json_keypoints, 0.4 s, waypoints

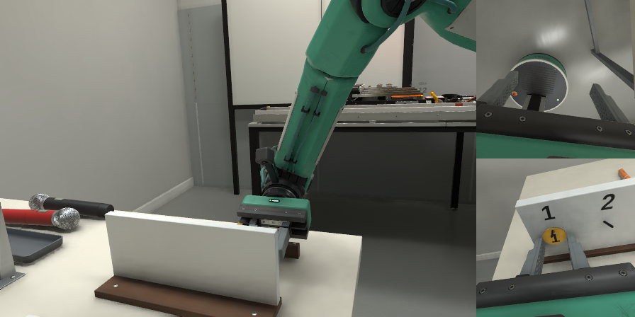R 565 -460 58, 81 48 -34, 51 -86 0, 34. L 494 -83 196, 0 0 -100, 0 -100 0, 110. Base. Camera 861 -97 322, -58 -78 -23, -79 61 -6
{"right": {"points": [468.4, -518.0, 99.8, 551.2, -436.9, 58.5, 579.0, -483.6, 58.4]}, "left": {"points": [494.1, -83.6, 315.5, 493.9, -148.3, 195.4, 493.9, -18.3, 195.7]}, "base": [0.0, 0.0, 0.000]}

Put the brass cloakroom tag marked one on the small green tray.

{"right": {"points": [460.8, -522.7, 103.8, 545.0, -443.6, 62.7, 570.5, -486.5, 62.9]}, "left": {"points": [494.8, -83.3, 315.3, 494.6, -148.2, 195.2, 494.5, -18.2, 195.4]}, "base": [0.1, 0.0, 0.001]}
